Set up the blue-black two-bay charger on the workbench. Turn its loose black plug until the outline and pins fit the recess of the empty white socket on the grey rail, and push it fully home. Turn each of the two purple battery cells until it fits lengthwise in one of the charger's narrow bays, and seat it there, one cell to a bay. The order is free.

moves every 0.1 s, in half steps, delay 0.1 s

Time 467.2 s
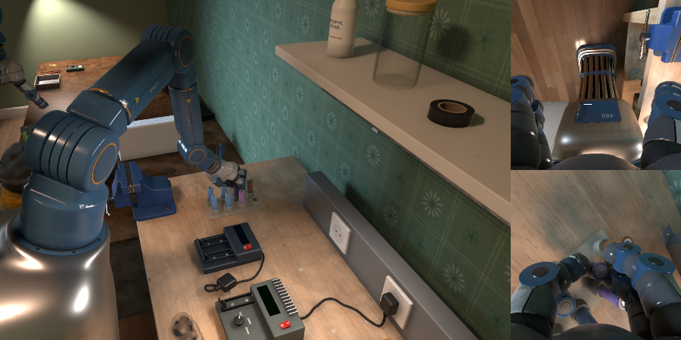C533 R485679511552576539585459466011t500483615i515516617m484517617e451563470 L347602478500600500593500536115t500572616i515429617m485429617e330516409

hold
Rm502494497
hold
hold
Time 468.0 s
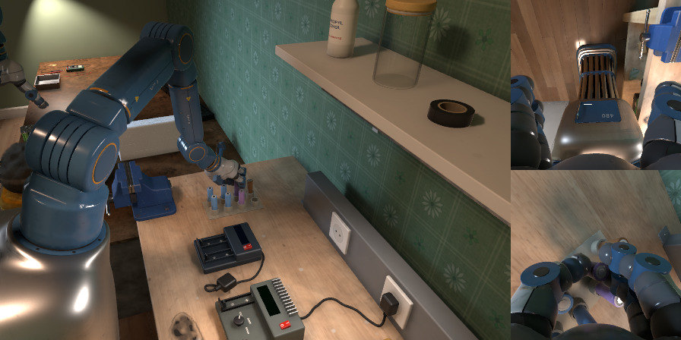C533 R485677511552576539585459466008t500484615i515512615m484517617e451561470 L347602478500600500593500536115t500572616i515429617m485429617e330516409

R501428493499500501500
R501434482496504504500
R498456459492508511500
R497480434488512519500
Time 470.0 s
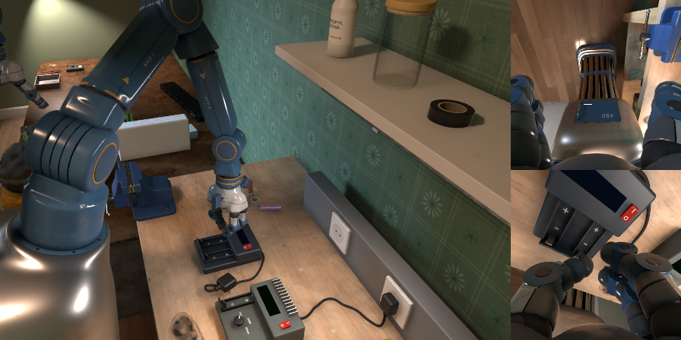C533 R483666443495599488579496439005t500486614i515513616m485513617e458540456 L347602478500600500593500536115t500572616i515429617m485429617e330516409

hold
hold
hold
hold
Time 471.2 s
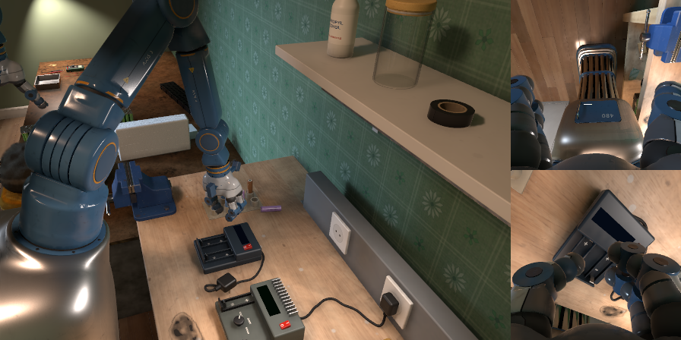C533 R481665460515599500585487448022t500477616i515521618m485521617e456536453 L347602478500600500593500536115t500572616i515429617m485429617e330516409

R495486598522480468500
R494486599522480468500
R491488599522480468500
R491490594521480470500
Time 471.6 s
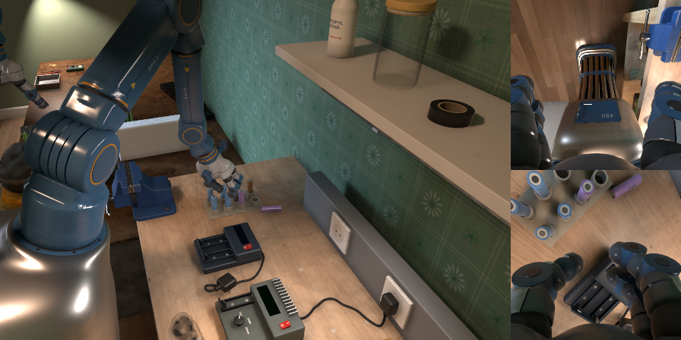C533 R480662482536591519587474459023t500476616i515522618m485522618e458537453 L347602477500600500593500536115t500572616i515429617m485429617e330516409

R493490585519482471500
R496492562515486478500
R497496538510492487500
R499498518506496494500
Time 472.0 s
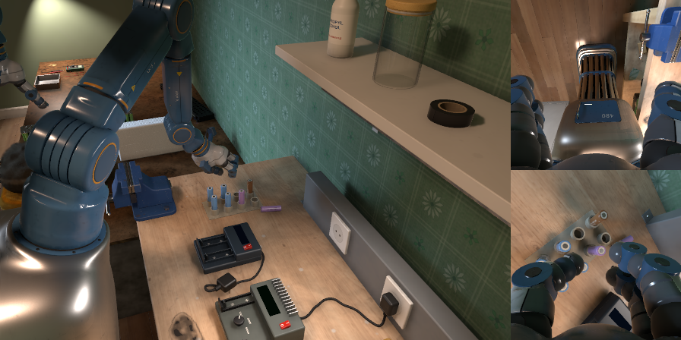C533 R478660500550579536586461466023t500476616i515522618m485522618e453542460 L347602478500600500593500536115t500572616i515429617m485429617e330516409

hold
hold
hold
hold
R501502499500508500500
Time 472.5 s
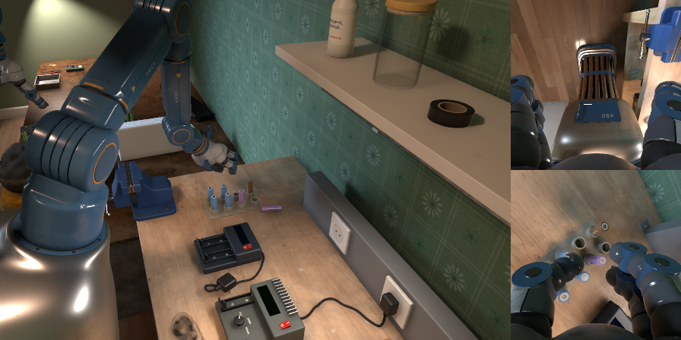C533 R478659502551576539585460466023t500476616i515522618m485522618e452543461 L347602478500600500593500536115t500572616i515429617m485429617e330516409

R503504500499516501500
R506508500499530501500
R508510497497542503500
R507512498499550504500
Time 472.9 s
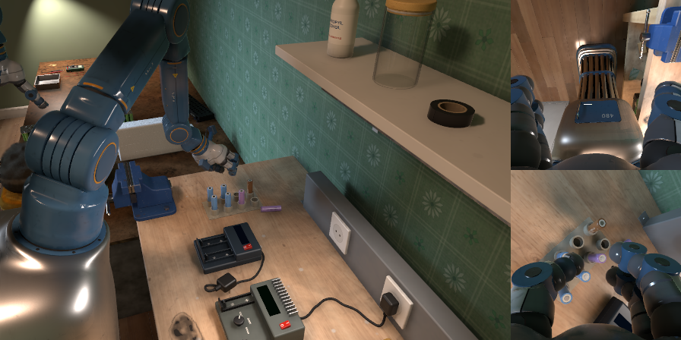C533 R478661502555577531580460455023t500476616i515522618m485522618e450545463 L347602477500600500593500536115t500572616i515429617m485429617e330516409

R507514498499554504500
R508516497499556504500e505532515
R508516497497556506500
R508514497497552506500
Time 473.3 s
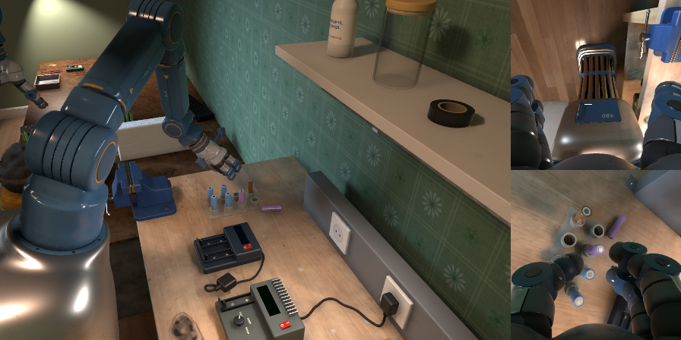C533 R480663502561579510562462431023t500476616i515522618m485522618e448550466 L347602478500600500593500536115t500572616i515429617m485429617e330516409

R506514497499546504500
R506510497499534504500
R504504498500522503500
R503502497500512500500
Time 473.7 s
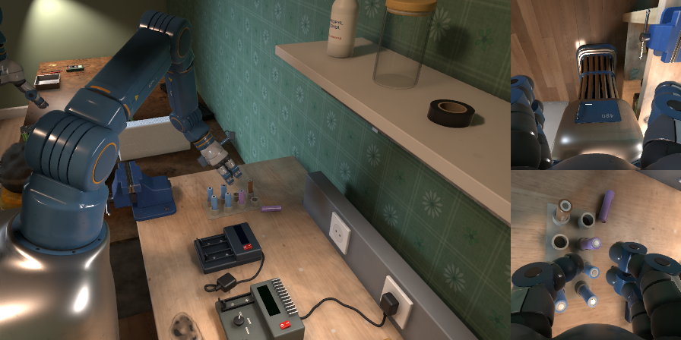C533 R481667502556581486532463413023t500476616i515522618m485522618e451557468 L347602478500600500593500536115t500572616i515429617m485429617e330516409

hold
hold
hold
R506502500
R514508500
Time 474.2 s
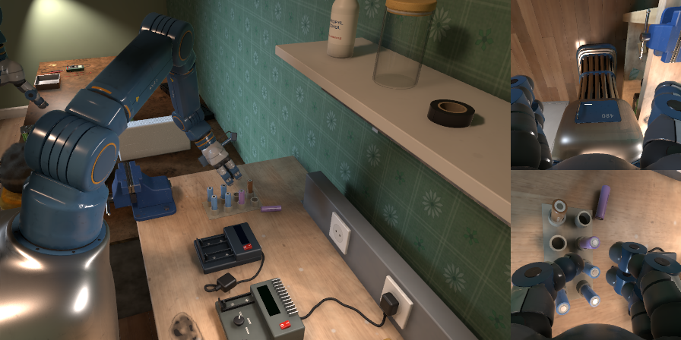C533 R482667502555581483527463411023t500476616i515522618m485522618e451558469 L347602478500600500593500536115t500572616i515429617m485429617e330516409

R525516497
R534524494
R531530494
R524532495
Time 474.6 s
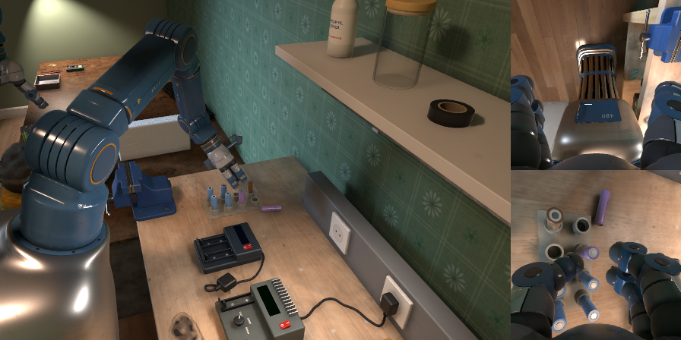C533 R487670501555581483527462411023t500476616i515522618m485522618e453561469 L347602478500600500593500536115t500572616i515429617m485429617e330516409

R514532497
R506530500
R501522499
R500512500
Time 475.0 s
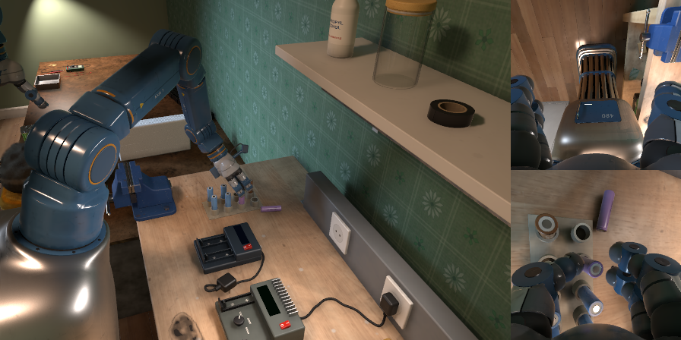C533 R490678501555581483527462411023t500476616i515522618m485522618e455568470 L347602478500600500593500536115t500572616i515429617m485429617e330516409

R499506499
hold
hold
hold
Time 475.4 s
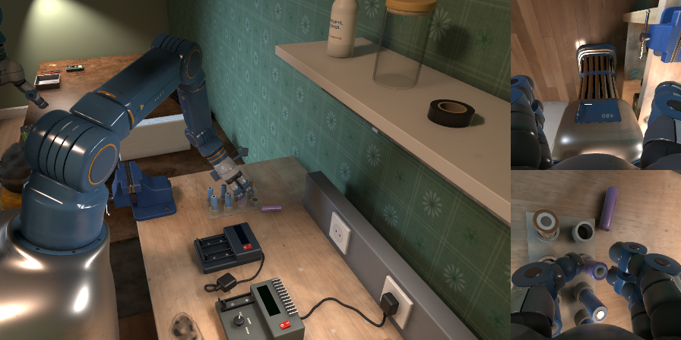C533 R490679501555581483527463411023t500476616i515522618m485522618e455569470 L347602478500600500593500536115t500572616i515429617m485429617e330516409

Rt500505500i500494500m500495500
hold
Rt500505500m500494500
Rt500505500i500495500m500494500
Rt500502499i500497499m500497499
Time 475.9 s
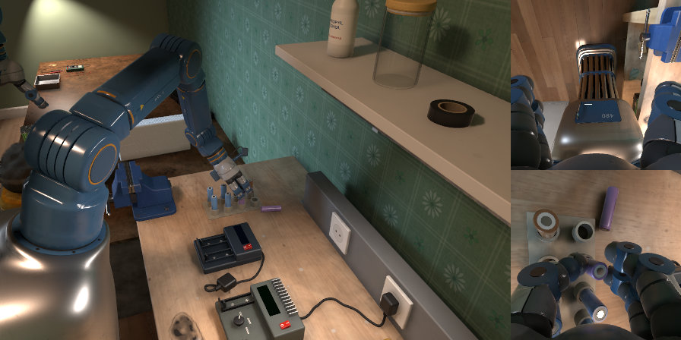C533 R490679501555581483527463411014t500481616i515517618m485518618e455569470 L347602478500600500593500536115t500572616i515429617m485429617e330516409

Rt500504498i500496498m500496498
Rt500506497i500495497m500495497
hold
Ri500496498m501495497
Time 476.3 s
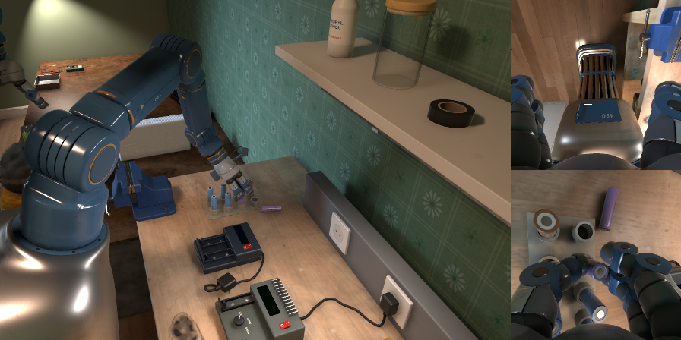C533 R490679501555581483527463411010t500482616i515514617m484516618e455569470 L347602478500600500593500536115t500572616i515429617m485429617e330516409

hold
Rm502494497
hold
hold
R500488500
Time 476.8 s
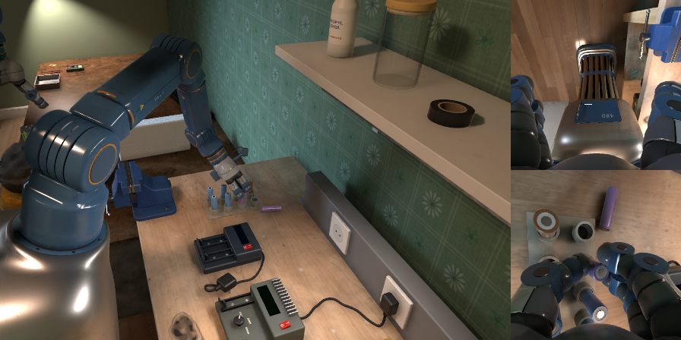C533 R490679501555581483527463411007t500484615i515510615m484516617e455569470 L347602478500600500593500536115t500572616i515429617m485429617e330516409

R500476500
R500456500
R501438499
R500428497
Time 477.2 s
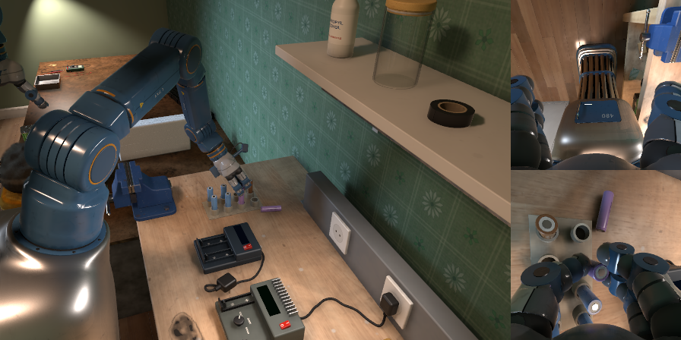C533 R490676501555581483528463411007t500484615i515510615m484516617e455564469 L347602478500600500593500536115t500572616i515429617m485429617e330516409

R500430494500500503500
R498446482499496507500
R496464463497492514500
R493486446498488523500
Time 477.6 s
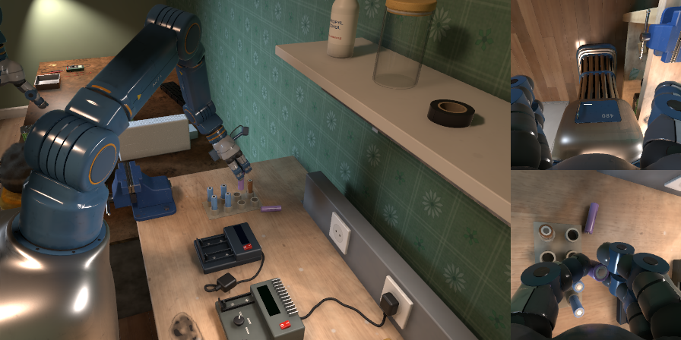C533 R490660499554583484530463412007t500484615i515510615m484516617e456552464 L347602478500600500593500536115t500572616i515429617m485429617e330516409

R491502431496484527500
R490510424496482530500m503494497
R488512422496482530500
R488512422496484530500
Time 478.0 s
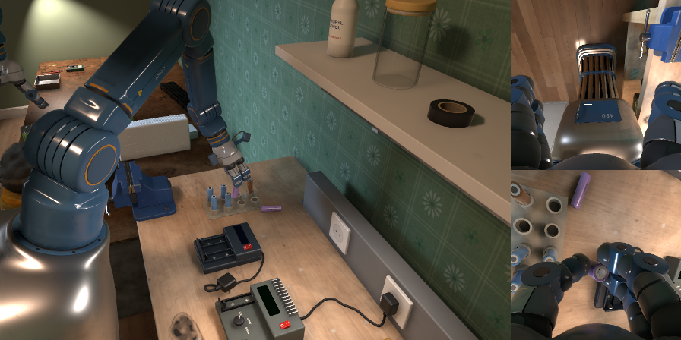C533 R488659485539591487546469417007t500484615i515510615m484516617e463542454 L347602477500600500593500536115t500572616i515429617m485429617e330516409

R490512424496484533500
R490512424496482533500
R491512422495482531500
R491512422496484530500
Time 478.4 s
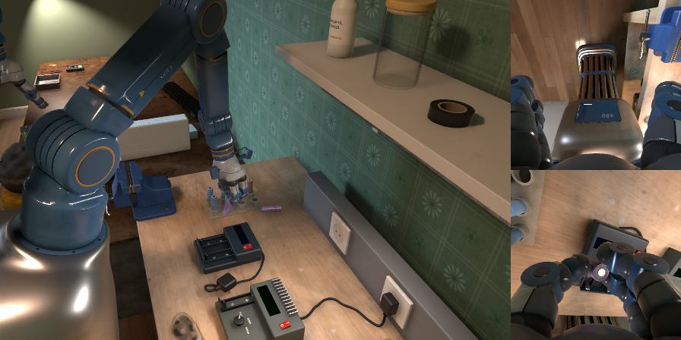C533 R486662470521597488561478424007t500484615i515510615m484516617e472538444 L347602478500600500593500536115t500572616i515429617m485429617e330516409

R490512424498484531500
R490512427496482530500
R491512431498484528500
R492508448498488523500
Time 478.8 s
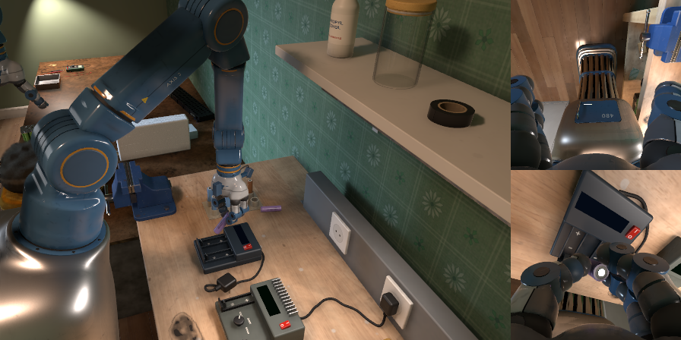C533 R484665451498599486576493435007t500484615i515510615m484516617e482539432 L347602477500600500593500536115t500572616i515429617m485429617e330516409

R497504469499492513500
R497502486
R498500496499500501500
R500500500499500501500
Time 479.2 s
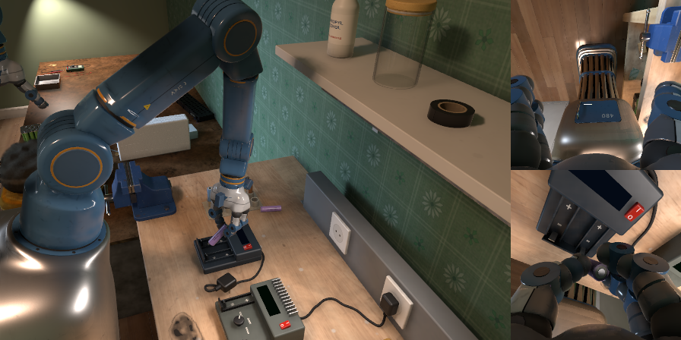C533 R483666444488598485580501440007t500484615i515510615m484516617e487540425 L347602477500600500593500536115t500572616i515429617m485429617e330516409

hold
hold
R501514499
R500528497
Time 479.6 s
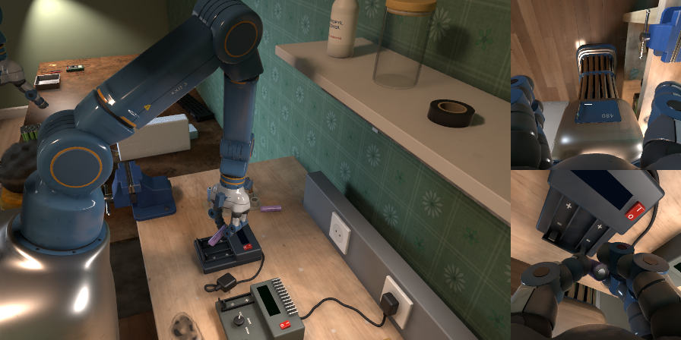C533 R483666443487598485580501440007t500484615i515510615m484516617e487541425 L347602477500600500593500536115t500572616i515429617m485429617e330516409

R499538499m504494497
R500542500
R503536500501500496500
R503524500504500490500
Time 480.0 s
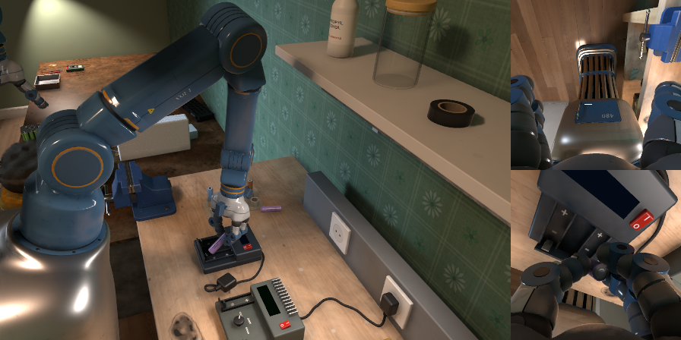C533 R483674443487598485580501440007t500484615i515510615m485516617e490547429 L347602478500600500593500536115t500572616i515429617m485429617e330516409

R500512500504500487500
R500504500504500487500
R501504499505500486500
R501504499505500486500
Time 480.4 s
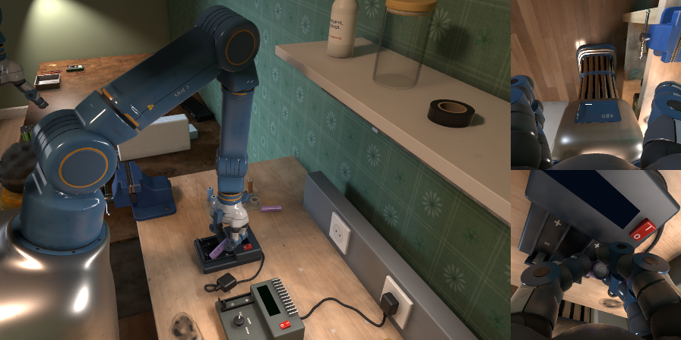C533 R483678443495599487580496440007t500484615i516510615m485517617e485548437 L347602477500600500593500536115t500572616i515429617m485429617e330516409

R493508496504500490500
R496506496503500489500e393524606
R500500500505500483500e360540615
R501500501509500473500
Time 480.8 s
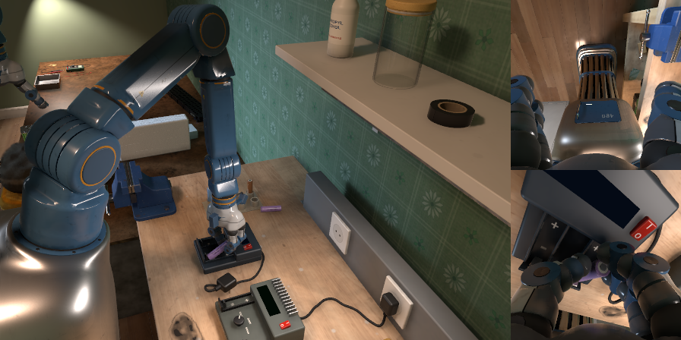C533 R482680443502600491579493439007t500484615i516510615m486517618e467550456 L347602477500600500593500536115t500572616i515429617m485429617e330516409

R501504501513500463500m501493497e334586593
R501508499513500460500
R500510497512500462500
R500510497508500472500e392586521
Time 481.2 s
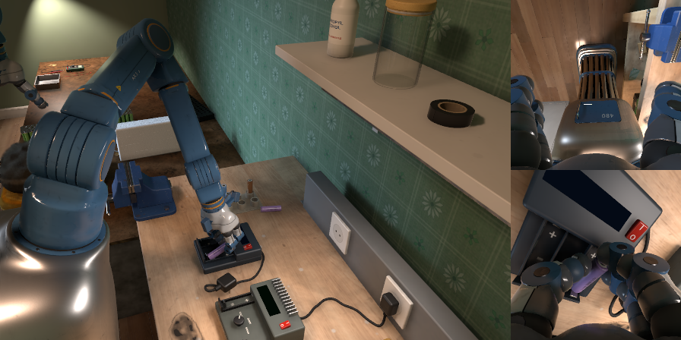C533 R482680443526597500576479438006t500484615i515510615m486517618e434566475 L347602478500600500593500536115t500572616i515429617m485429617e330516409

R498510496505498483500e428564509
Re466532504
hold
hold
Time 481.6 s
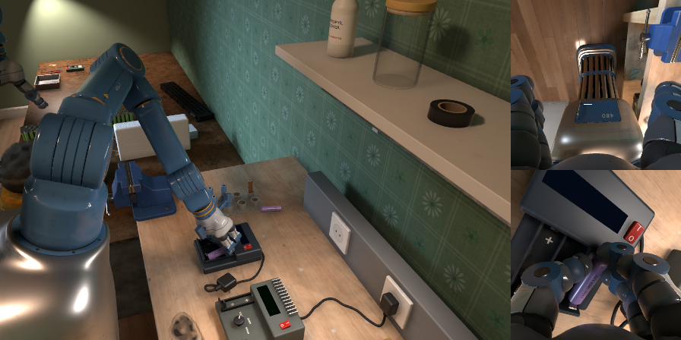C533 R482682443539592505573472437006t500485615i516510615m485516617e418579478 L347602478500600500593500536115t500572616i515429617m485429617e330516409

hold
Rt500502499
Rt500501500m501498499
Rt500499500m500501500
Ri500501500
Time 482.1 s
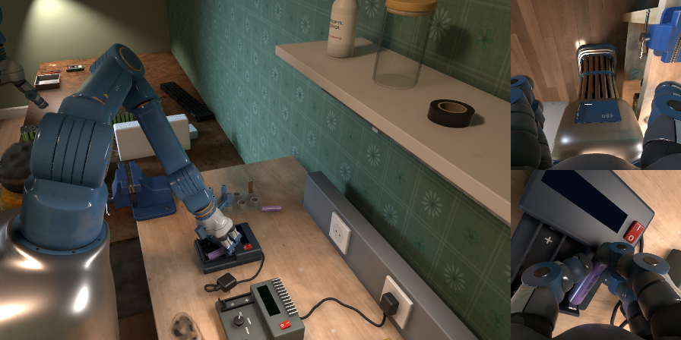C533 R482682443540592504572472437005t500485615i516510615m485516617e418579478 L347602478500600500593500536115t500572616i515429617m485429617e330516409

Rt500498500i500503500m500502500
Rt500497500i500504500m500503500
Rt500496500i500505500m500504500
Rt500496500
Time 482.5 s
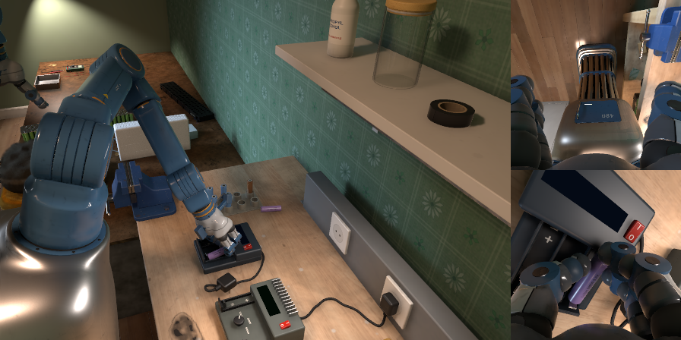C533 R482682443539592504572472437008t500483615i516511615m485517618e418579478 L347602478500600500593500536115t500572616i515429617m485429617e330516409

Rt500498500i500504501m500502500
Rt500498501i500504502
Ri500504502
Rt500498501i499504502
R501498499e492506500
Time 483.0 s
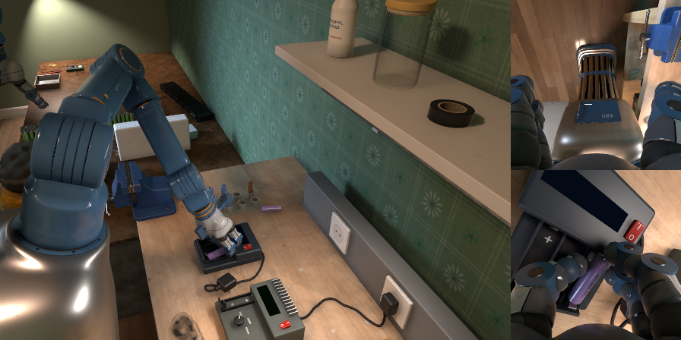C533 R482682443539592504572472437017t500479615i516517616m485521618e418579478 L347602478500600500593500536115t500572616i515429617m485429617e330516409

R501492499502502507500e504500498
R501486496500502514500t500502500i500500501m500498500e532476498
R501486496500502517500t500505500i500496500m500495500e551462496
R503488497500502514500
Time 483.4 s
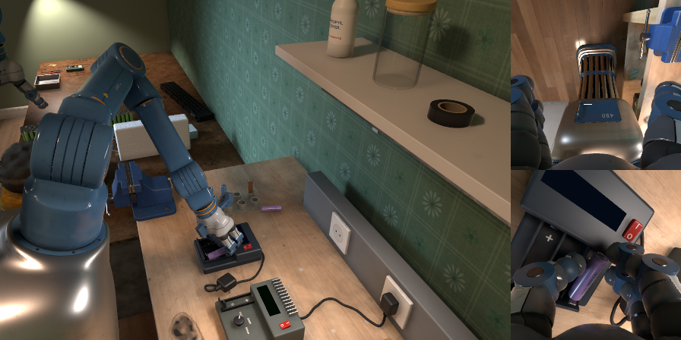C533 R482681443535594504573476437019t500478616i515520617m485520618e420577478 L347602478500600500593500536115t500572616i515429617m485429617e330516409

R501492499500502508500t500505500i500495500m500494500
Rt500505500i500495500m500495500
R500500500t500505497i500496498m500495497
R500504500t500501500i500499500m500498500
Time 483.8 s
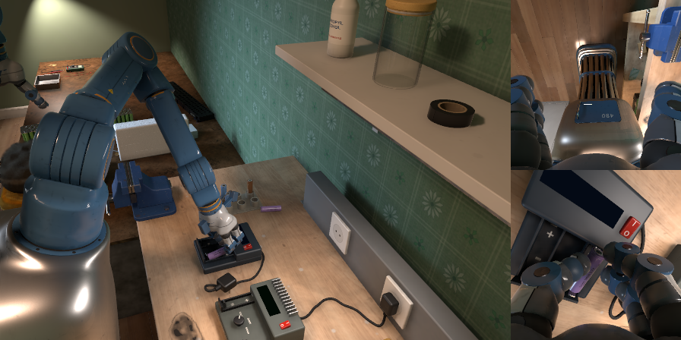C533 R482679442528596504574481436009t500484616i515515618m485515618e427572477 L347602477500600500593500536115t500572616i515429617m485429617e330516409

R499510499t500504498i500497498m500496498
R499514499t500508496i500493497m500493497
R497512497t500499501i500500501m500500501
R493508496t500500499i501500500m500499499
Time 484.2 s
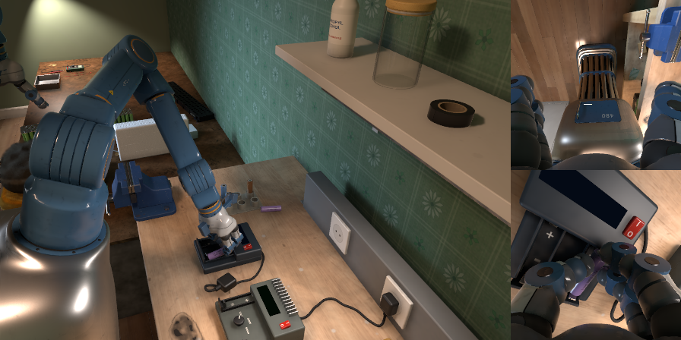C533 R482681442528596504574481436002t500488614i515512616m485512617e426574477 L347602477500600500593500536115t500572616i515429617m485429617e330516409

R490510493t500501499i500501500m500497498
R490508493t500501499m500497498
R487508493i497500500
R484508493500498500500i498499500m500498499
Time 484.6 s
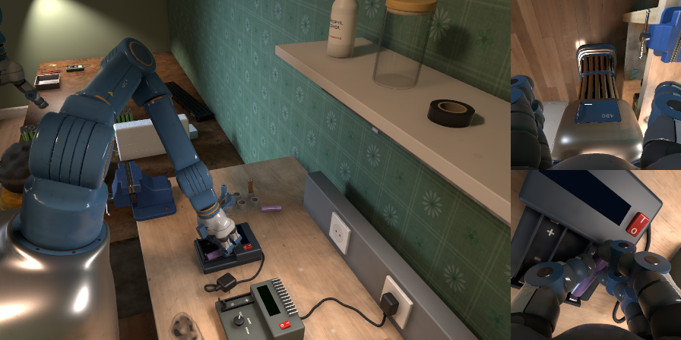C533 R481682442529596504574481435002t500488614i517512616m485513617e425575478 L347602477500600500593500536115t500572616i515429617m485429617e330516409

R487506493501500493500i498499500m500499500
R489508495504500487500t500499500i498499499m500501500
R493506496504500490500i498500499m500502500
R494504497501500496500t500498500i498500499m500503500
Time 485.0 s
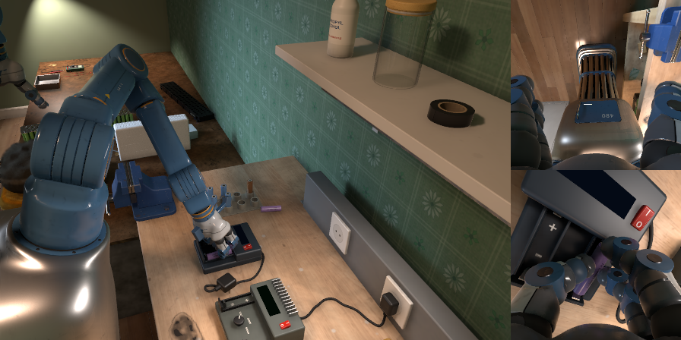C533 R479682441532594505573479435003t500488614i520514617m485513617e419580478 L347602477500600500593500536115t500572616i515429617m485429617e330516409

R497502497t500497500i498501499m500503500
R497500497t500494500i495503499m500506500
R497498497t500489501i494507499m500508500
Rt500490502i494508500
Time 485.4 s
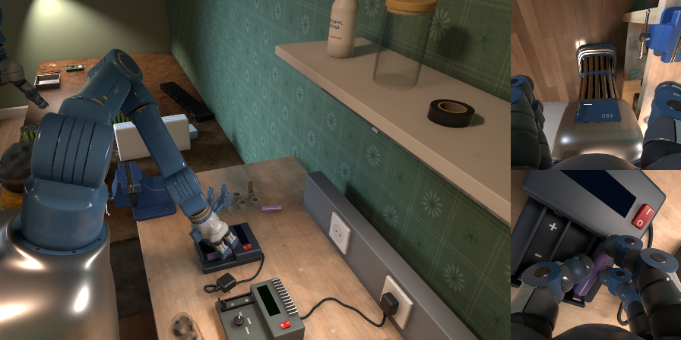C533 R478683441536593507572477435008t500485614i522517617m485516617e416582478 L347602478500600500593500536115t500572616i515429617m485429617e330516409

Rt500491502i493507500
R499498499t500492503i493505501
Rt500496501i494503500
Rt500499500i495500500
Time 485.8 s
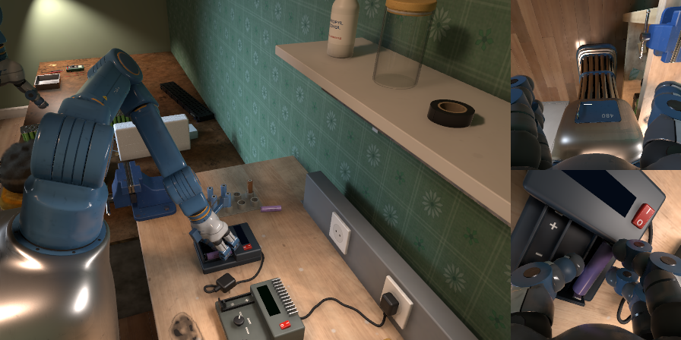C533 R478683441536593507572477435024t500477615i519525617m485522617e416582478 L347602478500600500593500536115t500572616i515429617m485429617e330516409

Rt500501500i500498500
R500500500
Ri502497500
R494496500497498506500
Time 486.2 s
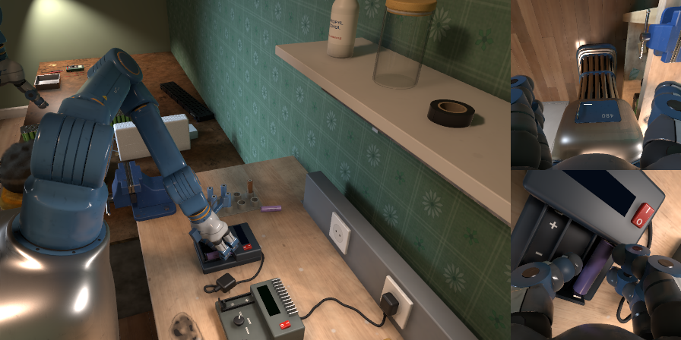C533 R478683441536593507572477435026t500475616i514525617m485523617e416582478 L347602478500600500593500536115t500572616i515429617m485429617e330516409

R487492502495498514500
R482492502492498523500
R480492503489498529500
R487498502492500520500
